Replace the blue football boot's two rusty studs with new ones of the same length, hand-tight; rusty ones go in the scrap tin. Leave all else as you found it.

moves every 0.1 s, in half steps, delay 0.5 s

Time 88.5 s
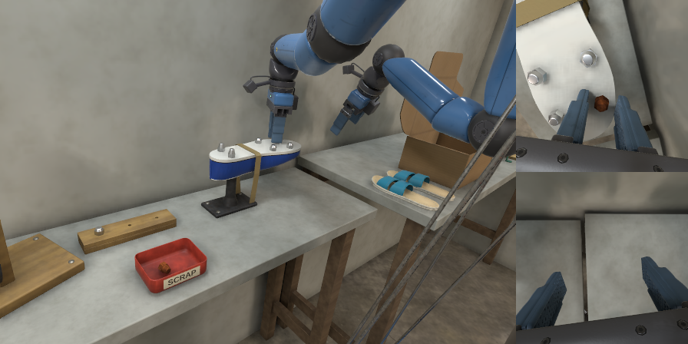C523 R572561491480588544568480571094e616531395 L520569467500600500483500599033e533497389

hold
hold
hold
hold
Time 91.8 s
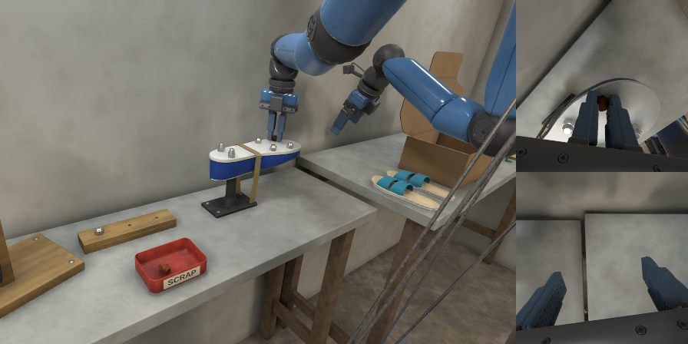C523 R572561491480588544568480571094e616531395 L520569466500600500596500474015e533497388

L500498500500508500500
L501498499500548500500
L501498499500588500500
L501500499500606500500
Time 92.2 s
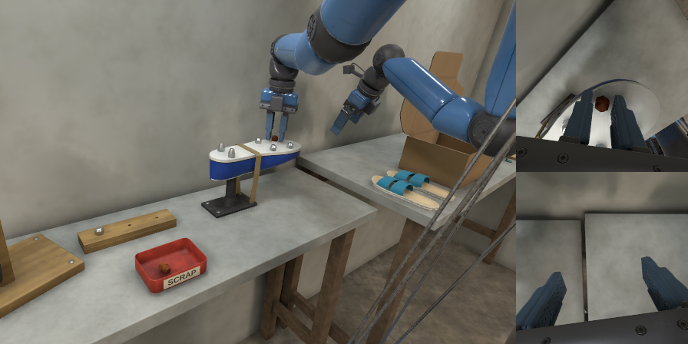C523 R572561491480588544568480571094e616531395 L520569467500600500597500474026e533497389

L500500500500608500500
L500500500500608500500
L500500500500608500500
L499500499500610500500
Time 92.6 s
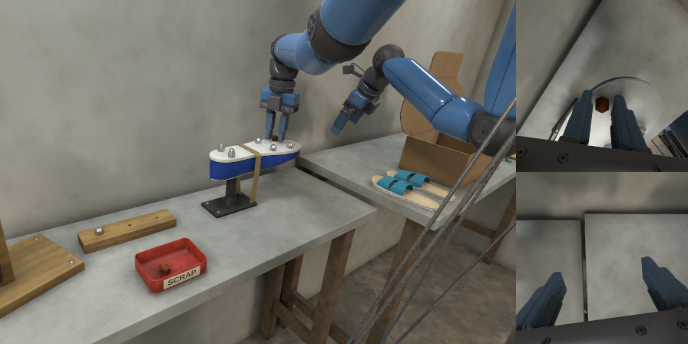C523 R572561491480588544568480571094e616531395 L520569467500600500587500451026e533497389

L500498500500610500500
L500498500500610500500
L500500500500610500500
L501500499500608500500
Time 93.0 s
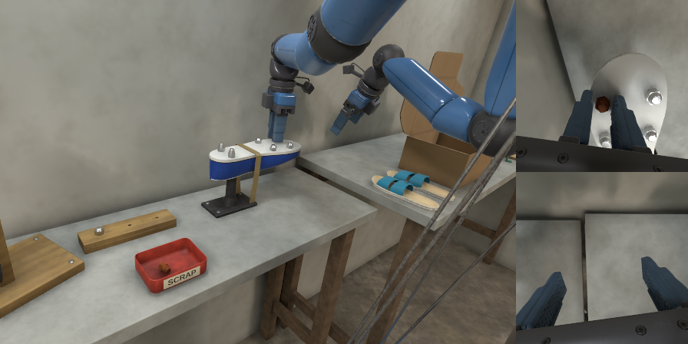C523 R572561491480588544568480571094e616531395 L520569467500600500523500403026e533497389

L501498499500608500500
L500500500500608500500
L500500500500608500500
L500498500500610500500
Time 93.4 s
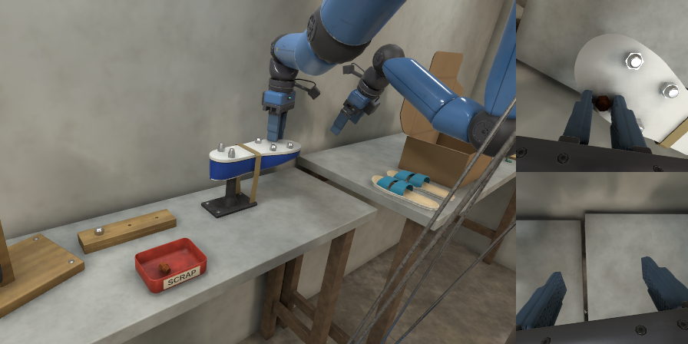C523 R572561491480588544568480571094e616531395 L520569467500600501442500418026e533497389

L499498499500610500500
L499500499499608501500
L500500500499608501500
L501500501500608500500
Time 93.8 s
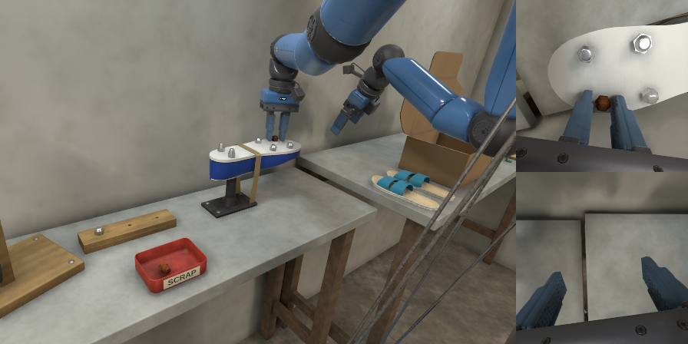C523 R572561491480588544568480571094e616531395 L520569467500600500401500488026e533497388

L501500499500602500500
L500500497500564500500
hold
hold
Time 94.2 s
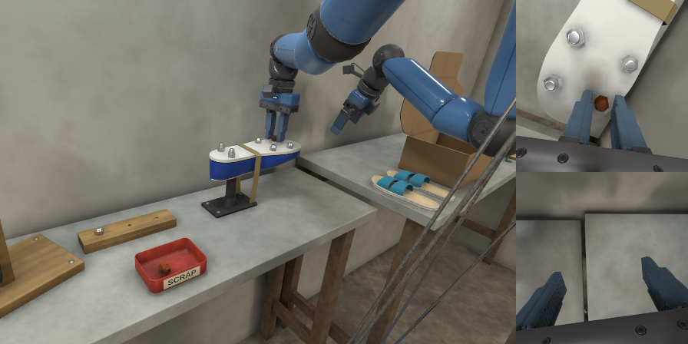C523 R572561491480588544568480571094e616531395 L520569466500600499425500566026e533496389

L500500500500500500474
hold
hold
L500498500
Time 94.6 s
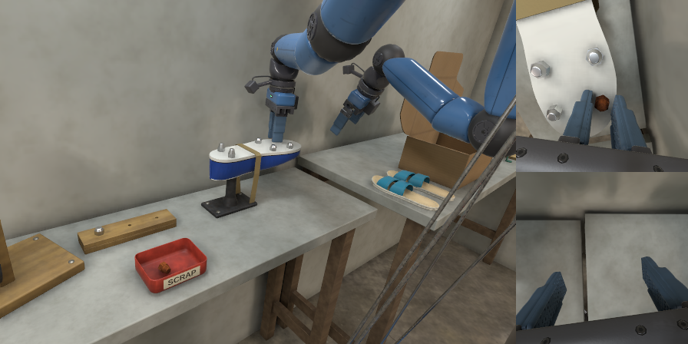C523 R572561491480588544568480571094e616531395 L520569466500600500474500597026e533496389

hold
hold
L500498500500492500500
L500498500500452500500
L500498500500412500500
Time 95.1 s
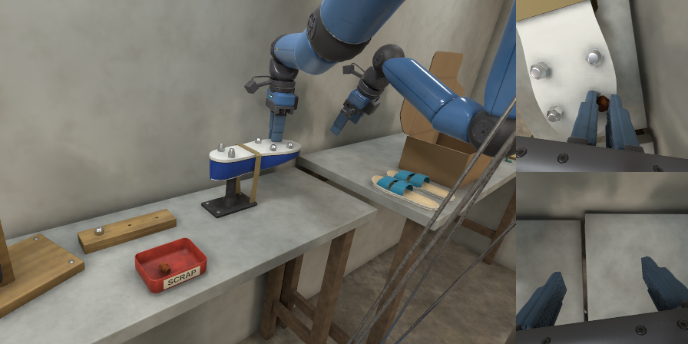C523 R572561491480588544568480571094e616531395 L520569466500600499475501597015e533496389

L500498500500396500500
L500498500500392500500
L500498500500390500500
L501498501500390500500
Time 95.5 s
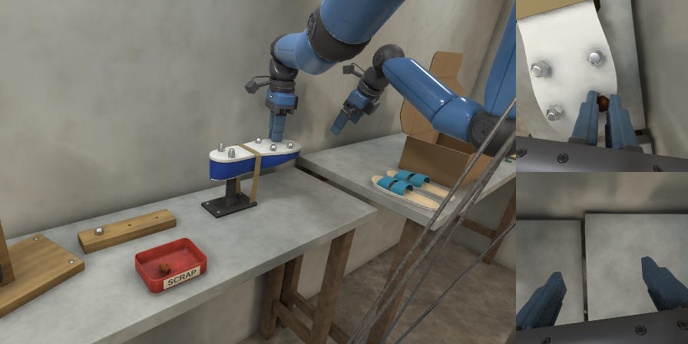C523 R572561491480588544568480571094e616531395 L520569466500600499467501595015e533496389

L501498501500392500500
L501498501500392500500
L501498501500390500500
L500498500500390500500
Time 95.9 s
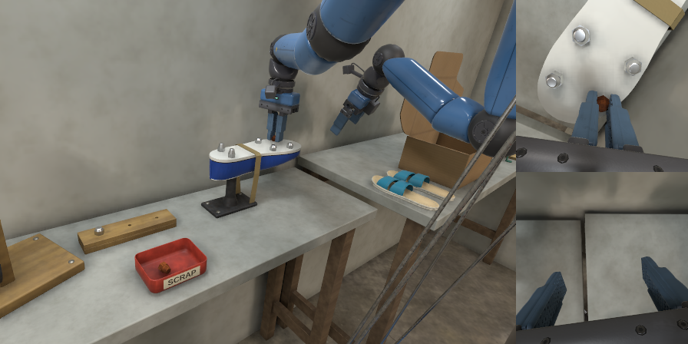C523 R572561491480588544568480571094e616531395 L520569466500600499409501543015e533496389

L501498501500392500500
L501498501500392500500
L501498501501390501500
L501498501501390501500
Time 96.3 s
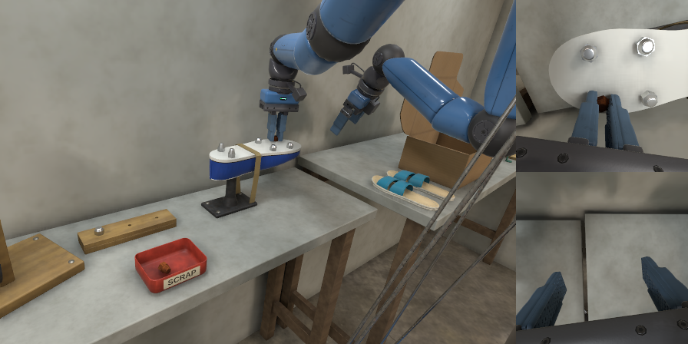C523 R572561491480588544568480571094e616531395 L520569466501600500408500461015e533496389

L501498501500390500500
L501498501500392500500
L501498501500392500500
L501498501500392500500
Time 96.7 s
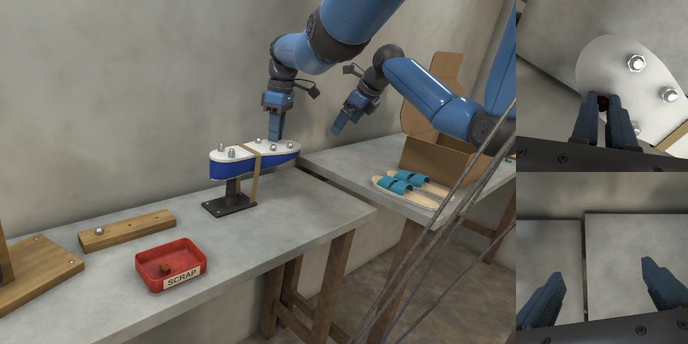C523 R572561491480588544568480571094e616531395 L520569466500600500467500406015e533497389

L501498501500392500500
L501498501500398500511
L501498501500436500500
hold
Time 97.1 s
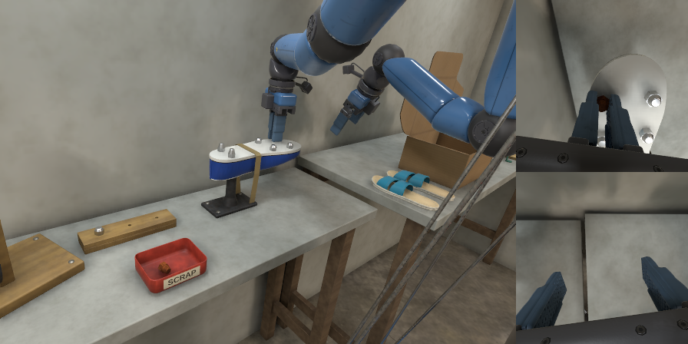C523 R572561491480588544568480571094e616531395 L520569466500600500548500412015e533497389

hold
L499500499500500500500
L499500499
hold
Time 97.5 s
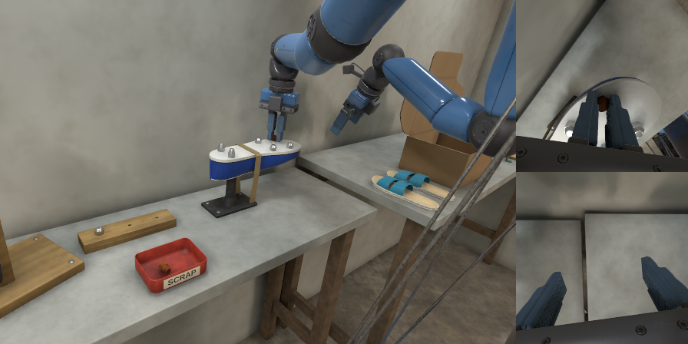C523 R572561491480588544568480571094e616531395 L520569466500600500595500470015e533497389

hold
L501500499500548500500
L501500499500594500500
L501500499500608500500
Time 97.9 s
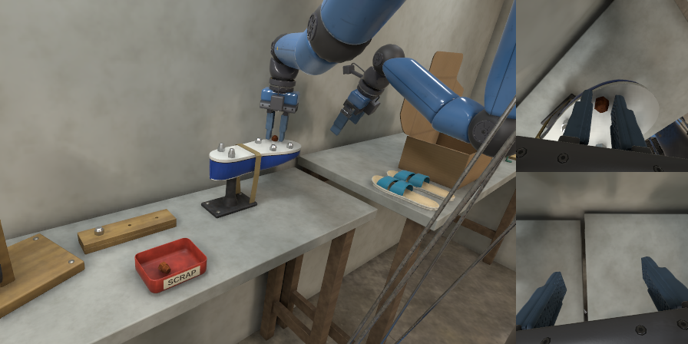C523 R572561491480588544568480571094e616531395 L520568467500600500597500474026e533497389

L500498500500608500500
L500498500500608500500
L500500500500608500500
L500500500500610500500
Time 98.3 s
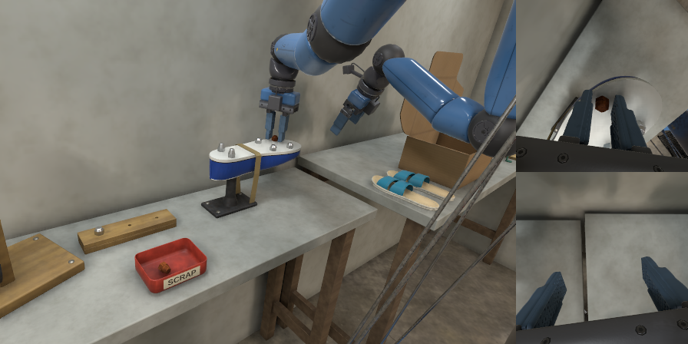C523 R572561491480588544568480571094e616531395 L520569466500600500587500451026e533497389

L500498500500610500500
L500498500500608500500
L501500499500610500500
L501500499500610500500
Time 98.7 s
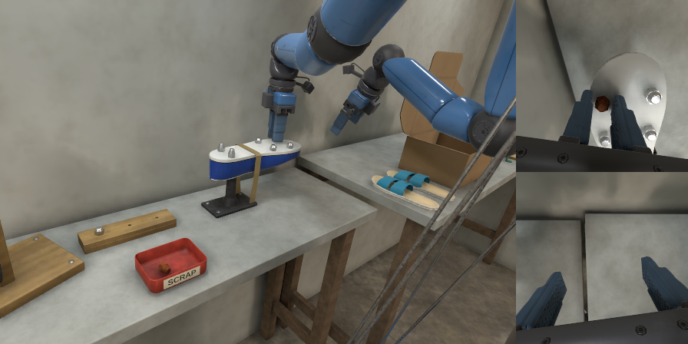C523 R572561491480588544568480571094e616531395 L520568466500600500523500403026e533497388

L499500499499608499500
L499500499499608499500
L500498500500608500500
L501500499500610500500
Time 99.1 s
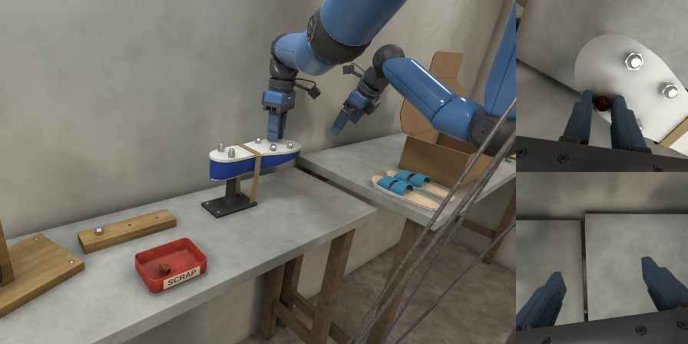C523 R572561491480588544568480571094e616531395 L520568467500600500442500418026e533497388

L500500500500610500500
L500498500500610500500
L500498500500610500500
L500500500500608500500
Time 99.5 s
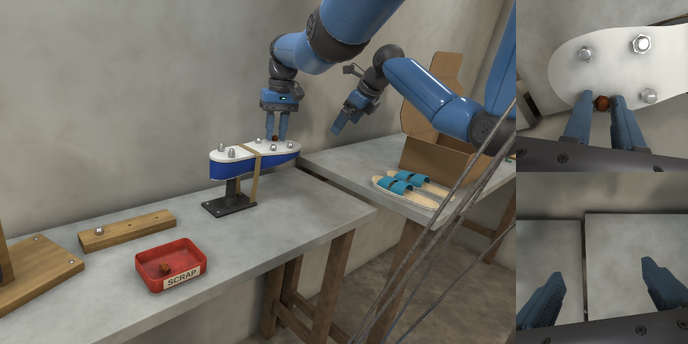C523 R572561491480588544568480571094e616531395 L520568466501600500401501488026e533497389

L500500500500600500500
L500500500500562500500
L501500499500522500500
hold
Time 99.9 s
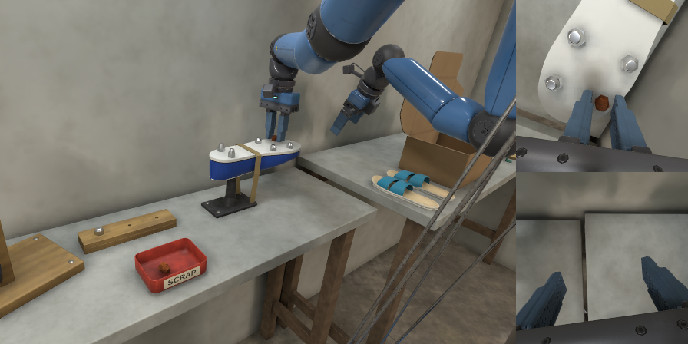C523 R572561491480588544568480571094e616531395 L520568466500600499425501566026e533496389

L500498500500500500474
hold
hold
hold
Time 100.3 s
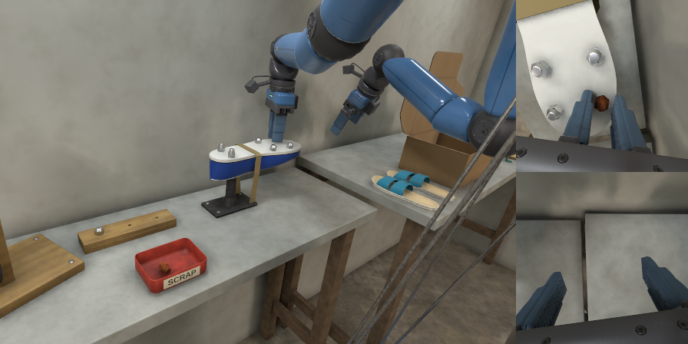C523 R572561491480588544568480571094e616531395 L520569466500600499473501596026e533496389

hold
hold
L500500500500492500500
L500500500501452501500
